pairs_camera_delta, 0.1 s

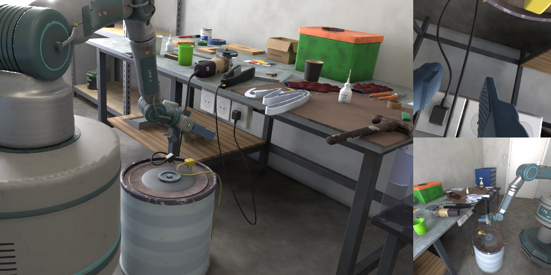R -16 -24 1495, 65 29 70, -62 -33 71, 50. Camera 1078, 7 -93 -37

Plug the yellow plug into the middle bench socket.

position x=-13 y=+9 z=+11 rotation rx=-3.1 ry=-5.5 rz=+6.4
